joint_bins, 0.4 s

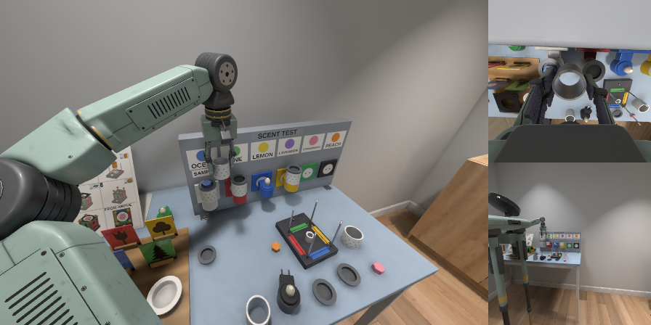R joints -45 120 64 96 62 106 117, 664 -91 247, 11 1 -99, 2 -100 -1, 51. Torso joints 546. Base. Camera 242 -28 500, 82 -27 -51, -31 -95 0

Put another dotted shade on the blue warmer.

179 128 143 113 136 126 100 103 128 128 128 128
